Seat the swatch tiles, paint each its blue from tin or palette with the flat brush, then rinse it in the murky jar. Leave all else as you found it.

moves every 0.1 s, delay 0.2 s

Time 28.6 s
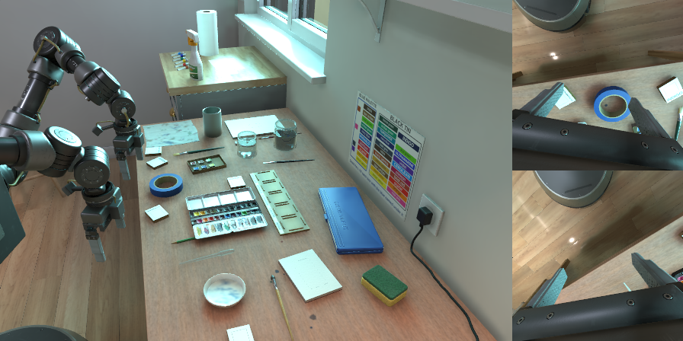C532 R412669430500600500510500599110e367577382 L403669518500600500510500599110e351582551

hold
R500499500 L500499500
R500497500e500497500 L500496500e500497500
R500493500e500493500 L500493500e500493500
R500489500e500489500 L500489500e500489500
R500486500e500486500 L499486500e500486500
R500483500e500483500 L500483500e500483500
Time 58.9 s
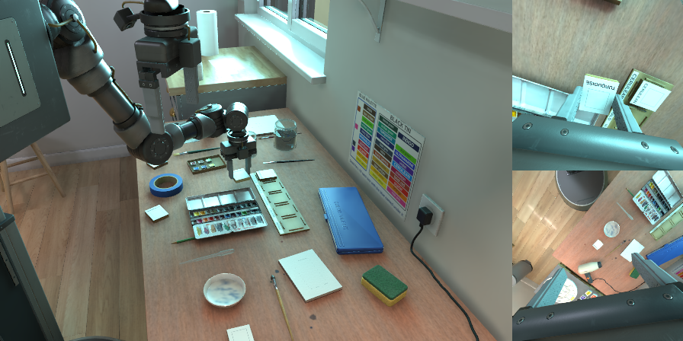C532 R469569396500600500530500595110e421482352 L487686534501600500590499544051e427633491

L523493481501480498500
L526493479501481499500
L528495477501481499500
L530496475500481499500
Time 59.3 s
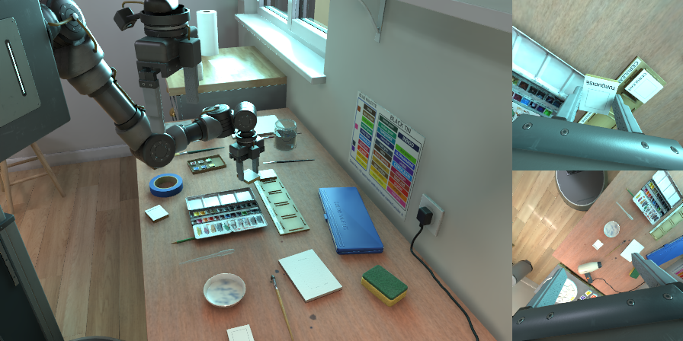C532 R469569396500600500530500595110e421482352 L494683528503600501576497565051e429633488

L529498475500481500500
L526500476500481500500
L523502477499481500500
L519502479499481500500
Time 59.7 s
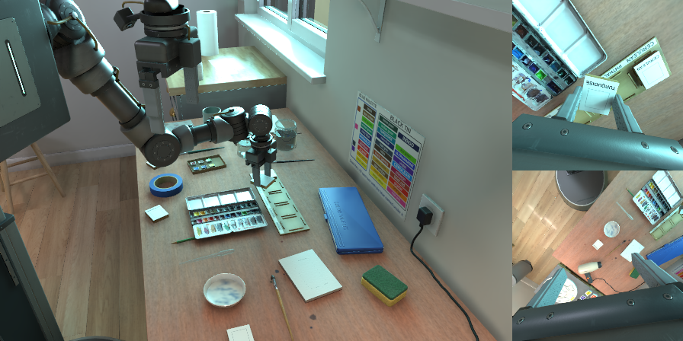C532 R469569396500600500530500595110e421482352 L507681517503600503553496585051e434631488

L516503482499481500500
L514504483499481500500
L512504485498481500500
L511504485498481501500
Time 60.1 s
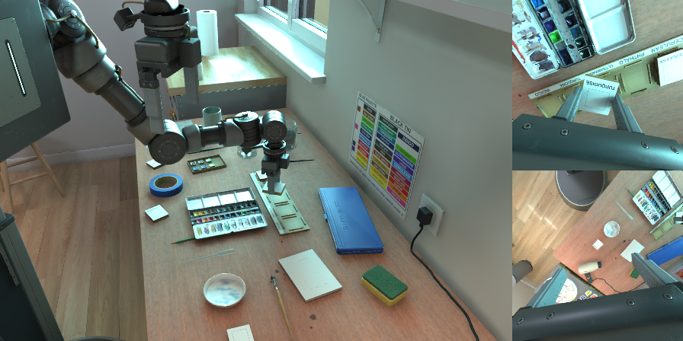C532 R469569396500600500530500595110e421482352 L515682508502600503528497596051e440628486

L510505487499481501500
L509505487499481500500
L507507488499481500500
L507508489499482500500
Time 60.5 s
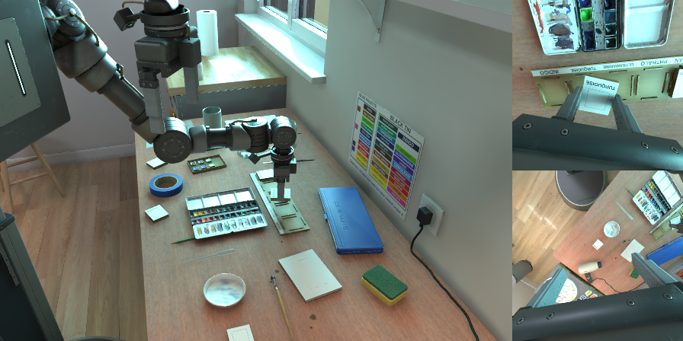C532 R469569396500600500530500595110e421482352 L520684503501600501504499600051e444626484

L506511492500486500500
L504513495500491500500
L502509498
L500503499
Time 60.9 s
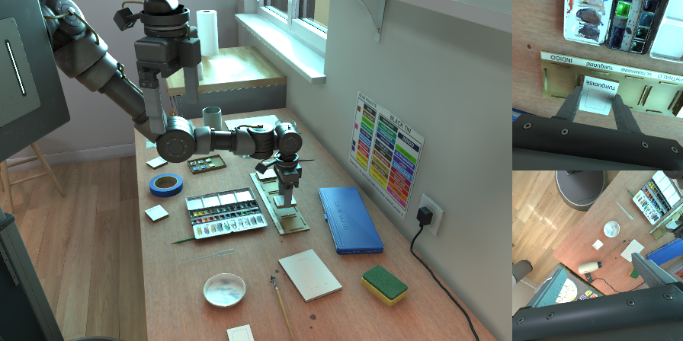C532 R469569396500600500530500595110e421482352 L523688498500600500476500597051e447624482

L499500500
hold
hold
L500504500
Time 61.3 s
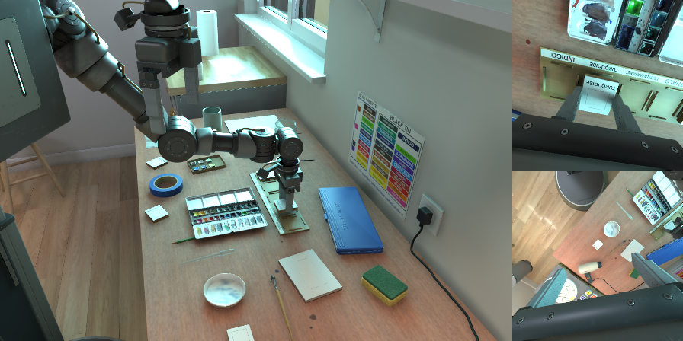C532 R469569396500600500530500595110e421482352 L523690497500600500473500596051e448623482

L500508500500499500500
L500510500
L500508500
L500504500
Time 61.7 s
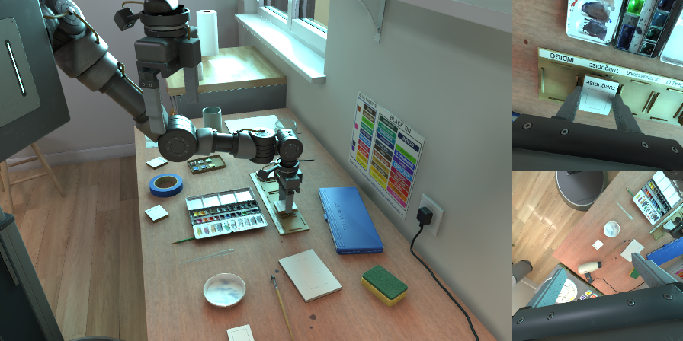C532 R469569396500600500530500595110e421482352 L523692497500600500472500596051e448623482

hold
hold
hold
L500501500500500500510
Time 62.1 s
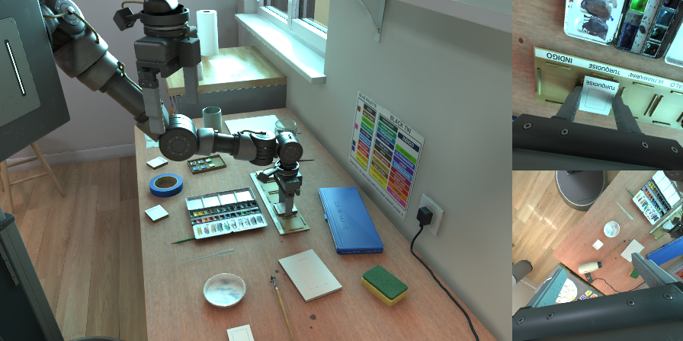C532 R469569396500600500530500595110e421482352 L523694497500600500472500596051e449623482

L500501500500500500509
hold
hold
L499494500
L499483498
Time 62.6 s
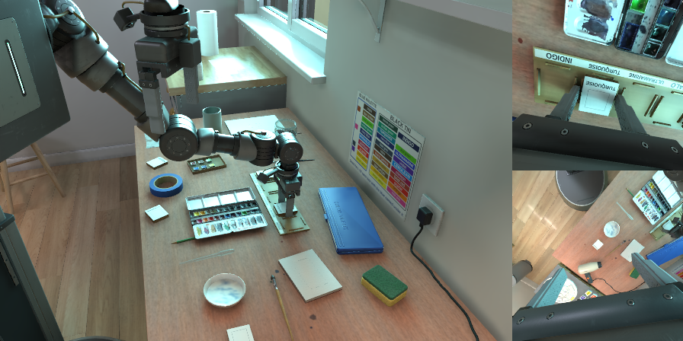C532 R469569396500600500530500595110e421482352 L523694497500600500472500596060e449623482

L495475487497502498526
L488474469493504494500
L481477454491504492500
L477480448492502491500
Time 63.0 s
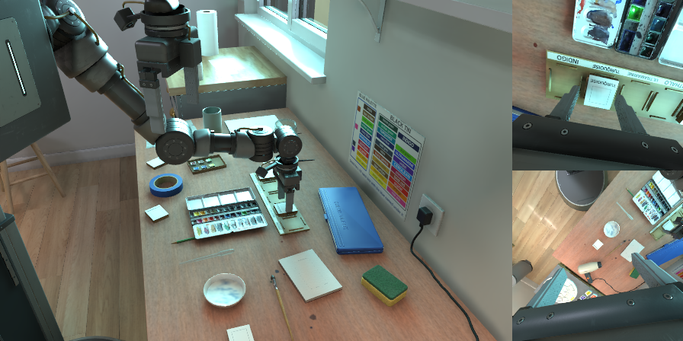C532 R469569396500600500530500595110e421482352 L522687494502600497474503596068e447625480

L477481447495500492500
L477482448498498494500
L479483450502497495500
L480485449505496495500
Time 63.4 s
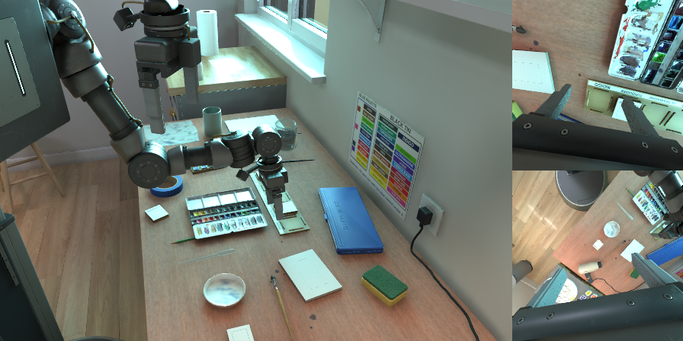C532 R469569396500600500530500595110e421482352 L513679474514598488477515596086e432634466

L481488448507496496500
L482491446507497497500
L484496444507498497500
L486501443507499498500
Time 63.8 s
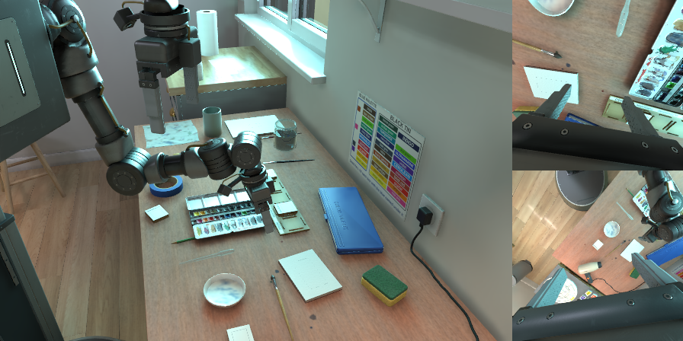C532 R469569396500600500530500595110e421482352 L505673453521598497472509596086e420638465

L488505444506499499500
L490508443504500499500
L492511443503501499500
L492514443502501500500
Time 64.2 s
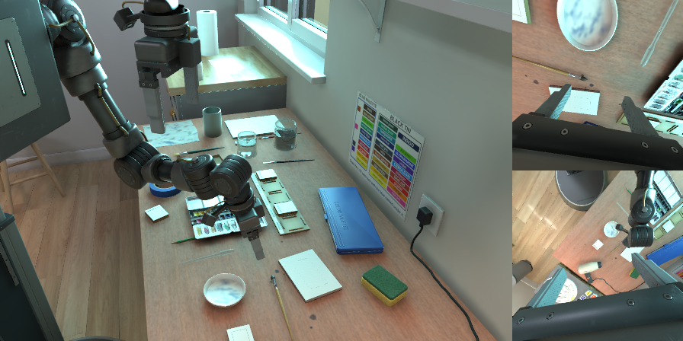C532 R469569396500600500530500595110e421482352 L499673430523597507471500596086e424637471

L493515443501501500500
L494517443
L495518445499502500500
L495520445498502501500
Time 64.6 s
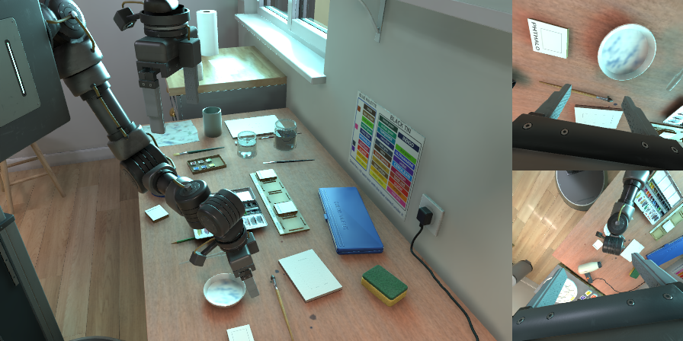C532 R469569396500600500530500595110e421482352 L496679407524597509472498596086e431634461

L495517452498501501500
L496513463498500500500
L498508479
L499504490
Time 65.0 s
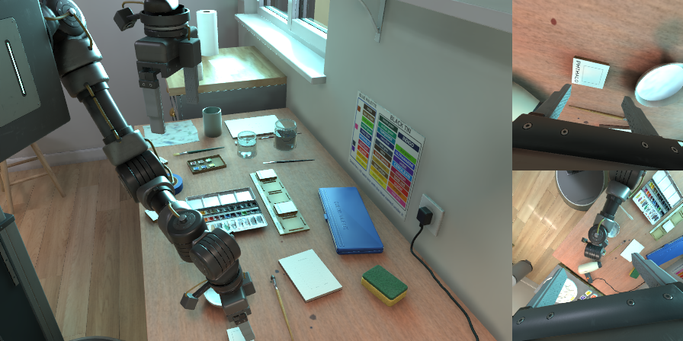C532 R469569396500600500530500595110e421482352 L494687386523597508473499596086e434629445

hold
hold
hold
L499507500
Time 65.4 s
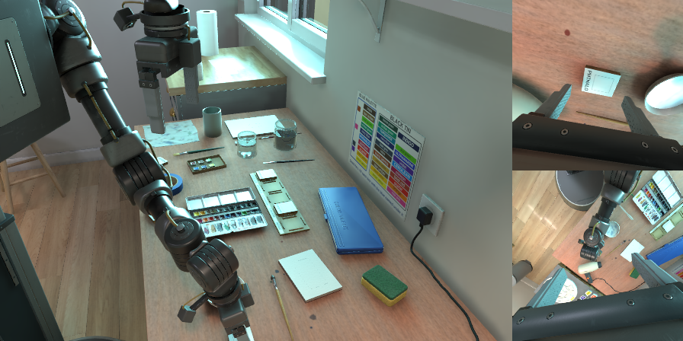C532 R469569396500600500530500595110e421482352 L494688382524597507473500596086e434627440

L499514500
L499517500
L499515500
L499510501
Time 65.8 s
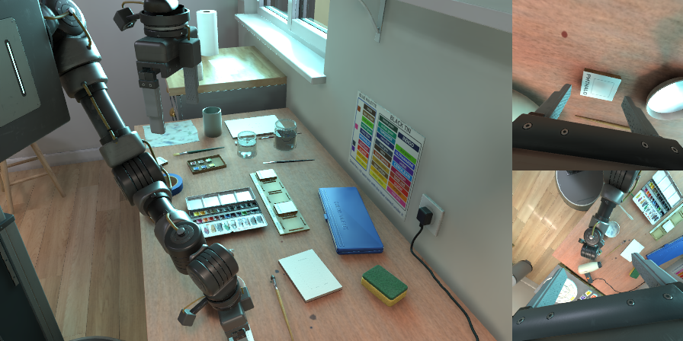C532 R469569396500600500530500595110e421482352 L494691382524597507473500596086e433627439

hold
hold
L500499500500500501460
L500500500500500501460
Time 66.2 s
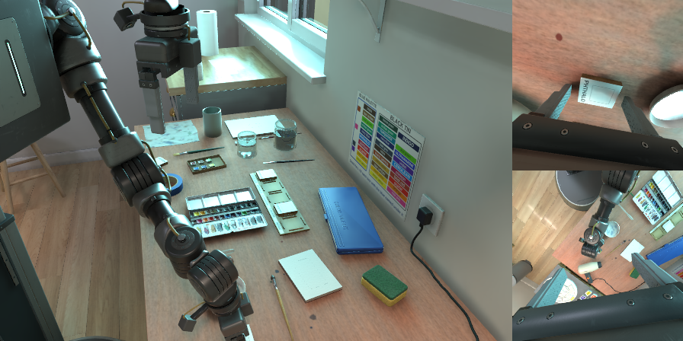C532 R469569396500600500530500595110e421482352 L494695383524597507473500596086e433627438

L500500500500500500460
L500500500500500500460
L500500500500500500490
L500500500500500500490
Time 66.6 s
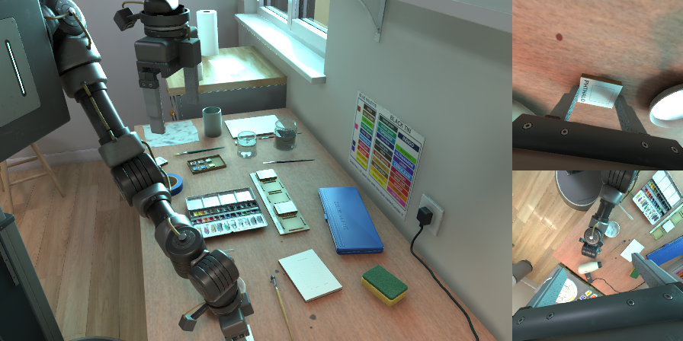C532 R469569396500600500530500595110e421482352 L494695383523597507473500596061e433627438

L500500500500500500490
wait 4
L500489501
L500477505500501499500
L501470521502504498500
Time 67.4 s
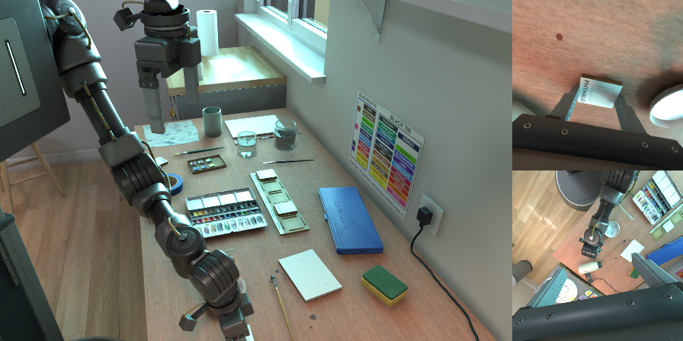C532 R469569396500600500530500595110e421482352 L494695383523597507473500596061e433627438

L501470538504508498500
L502473550506511497500
L503475555507513497500
L504479555507513497500
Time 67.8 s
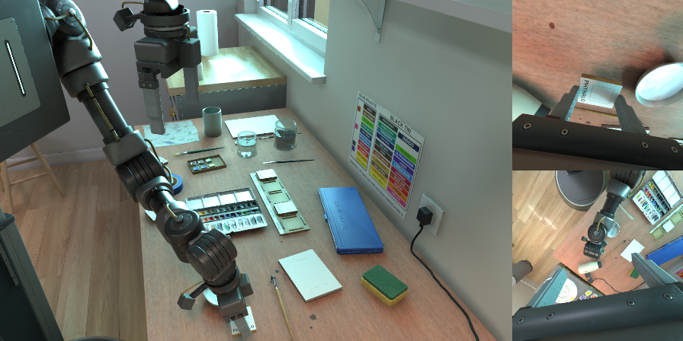C532 R469569396500600500530500595110e421482352 L494685390526596508479498598061e433630448

L505480556506514498500
L505482556505515498500
L506484556504516499500
L507487555503516500500
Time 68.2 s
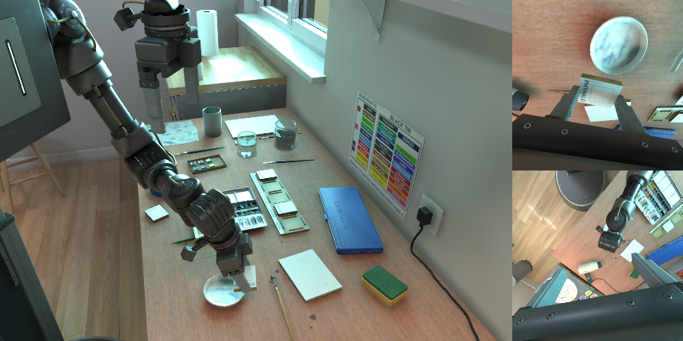C532 R469569396500600500530500595110e421482352 L495675412531594510497490599061e431634468

L508490556502517501500
L508493555501518502500
L508495555500518502500
L509498556499518503500
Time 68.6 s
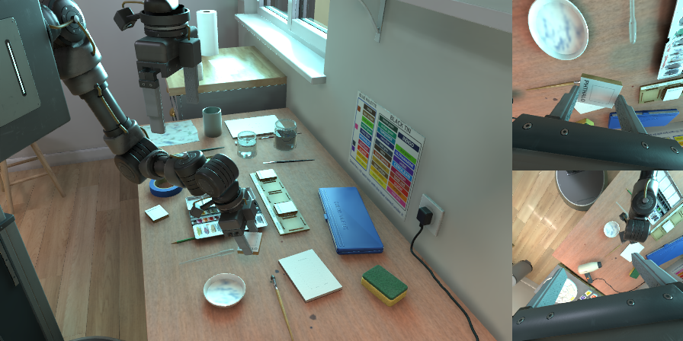C532 R469569396500600500530500595110e421482352 L498670435533594506521487597061e420638477

L509502556498518503500
L509506556497519503500
L509508554498519503500
L509509553498519504500
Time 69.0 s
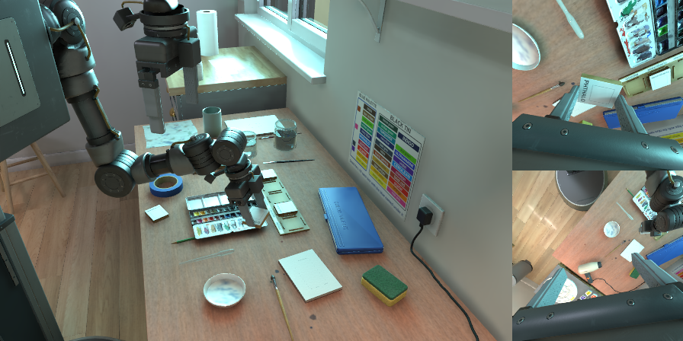C532 R469569396500600500530500595110e421482352 L502668458530595495546490588061e412640463

L509510553498518504500
L509512553497518503500
L509513553498518502500
L510513554499518502500
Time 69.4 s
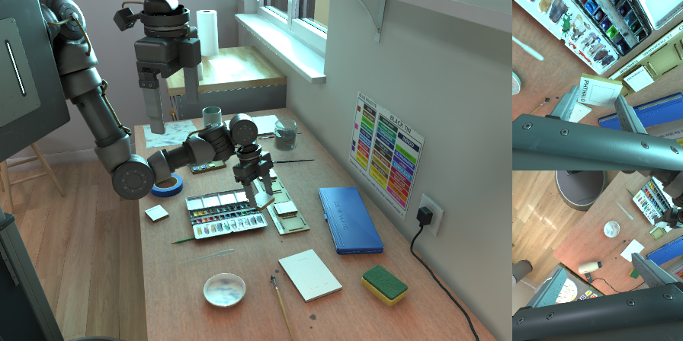C532 R469569396500600500530500595110e421482352 L505672481522596485568496573061e425636457

L510514553500517502500
L510515554500517501500
L509516554501517501500
L509516552501516500500
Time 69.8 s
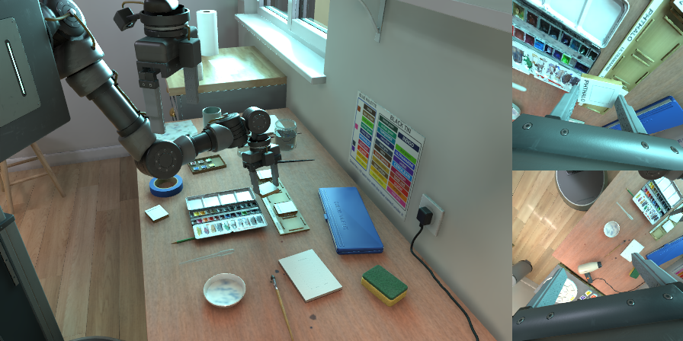C532 R469569396500600500530500595110e421482352 L509678503514596478584500554061e439630471

L509516548502515500500
L507517533502510500500
L503516518501505500500
L500512505501502500500
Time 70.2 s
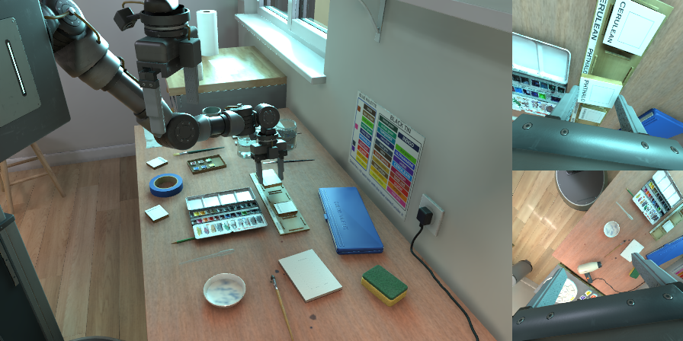C532 R469569396500600500530500595110e421482352 L513685524508597476595501532061e447621495

L500504501
hold
hold
hold
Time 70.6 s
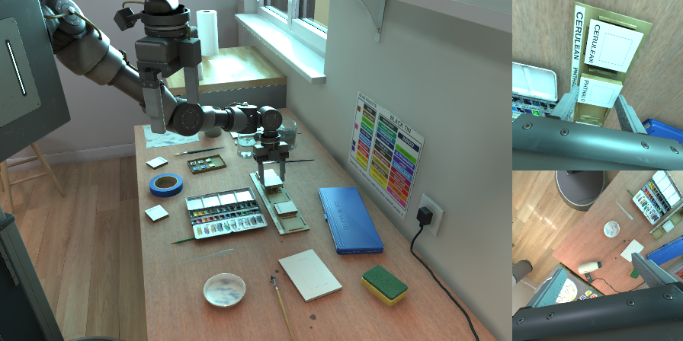C532 R469569396500600500530500595110e421482352 L514690529506597477596500527061e448617502

L500504499
L500508498
L500509499
L500508499
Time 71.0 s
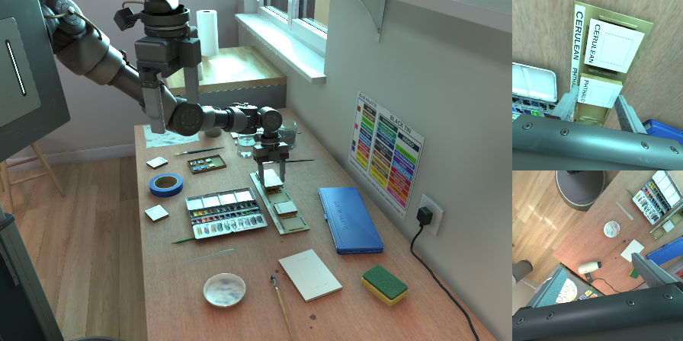C532 R469569396500600500530500595110e421482352 L514690529506597477596500528061e448617503

hold
L500502499
hold
hold
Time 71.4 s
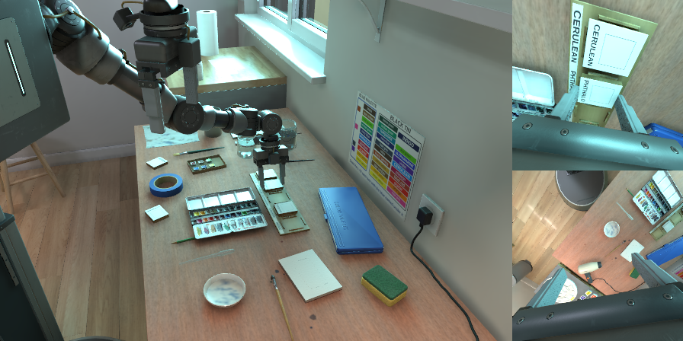C532 R469569396500600500530500595110e421482352 L514693529507597477596500528061e449616504

L500502499500500500510
L500502499500500500509
hold
hold
L500493500
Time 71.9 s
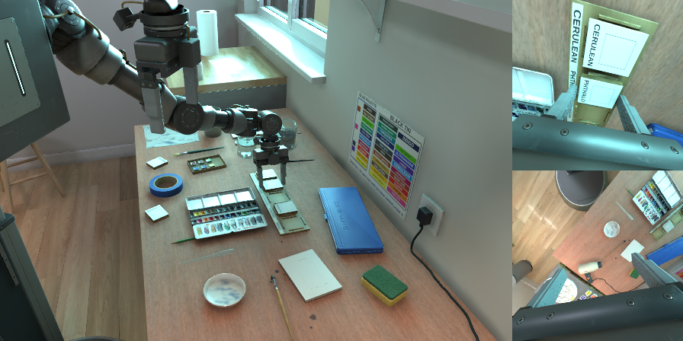C532 R469569396500600500530500595110e421482352 L514693529507597477596500528068e449616504

L499482499501500499500
L497478498503499495506
L493481496507496490500
L489486495511494487500
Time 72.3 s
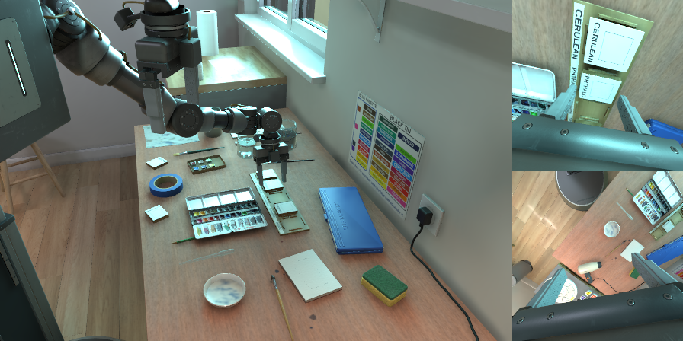C532 R469569396500600500530500595110e421482352 L514689529508597478596499528070e448617502

L487489494513493486500
L487490494513493486500
L487490493514493486500
L486489493514493487500
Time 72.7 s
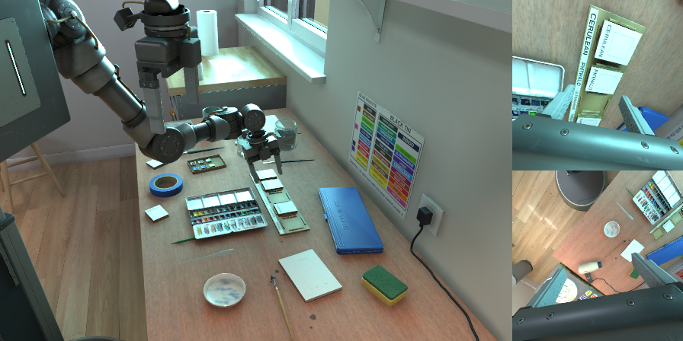C532 R469569396500600500530500595110e421482352 L510684527527596494591477533076e436630488

L485488491515492488500
L482487490515492489500
L479487488514492491500
L476487486512492494500e449490558
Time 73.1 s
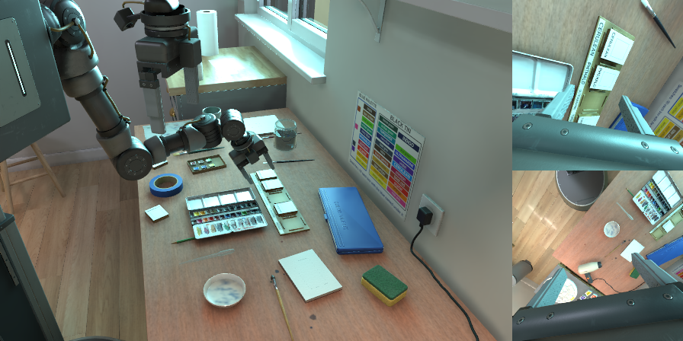C532 R469569396500600500530500595110e421482352 L504679524542589517582455536076e414639483

L470489483510492498500e467478572
L465492481508492502500e491462584
L456495481505492506500e507454582
L448497482502492511500e506466551
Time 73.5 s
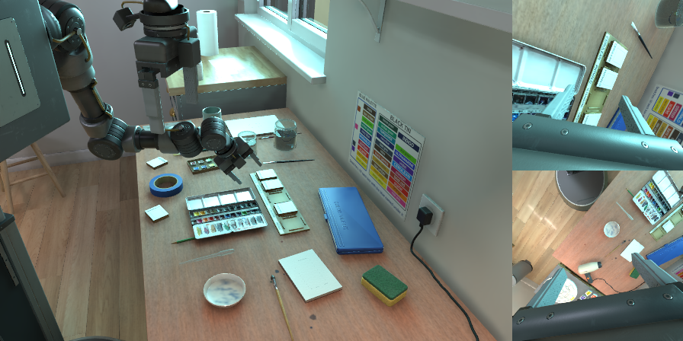C532 R469569396500600500530500595110e421482352 L493674518545582536574444536076e394636506

L441500481497493515500e490490515
L439503479493494517500e471510487
L438508479489495517500e458519471
L441512481487496514500e450520462
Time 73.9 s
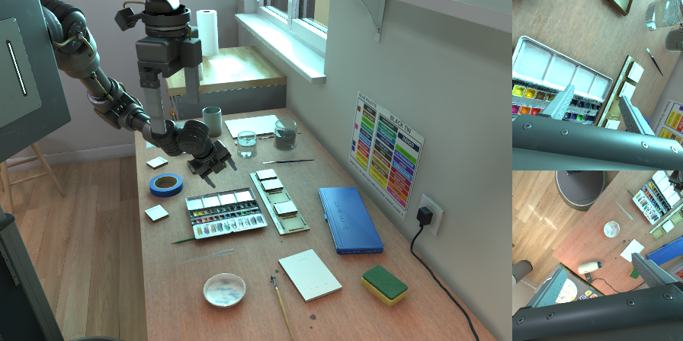C532 R469569396500600500530500595110e421482352 L472673510527587540578455543076e394622529

L441516482485496511500e445518454
L442519483484497509500e443516444
L444520482484497507500e447512435
L447521481485496505500
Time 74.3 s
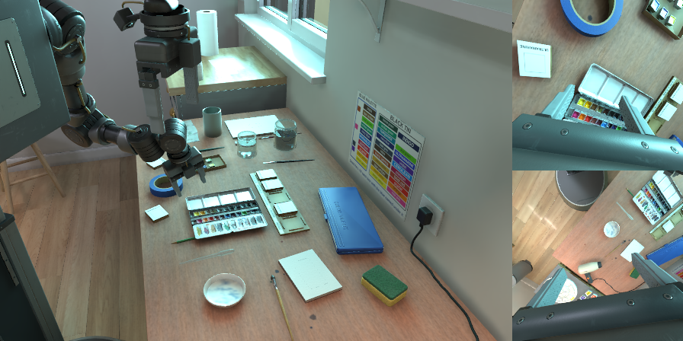C532 R469569396500600500530500595110e421482352 L447679502509597523581480554076e374630515

L451520482488496504500
L462517486491497503500
L475511491495498502500
L489506496498499501500
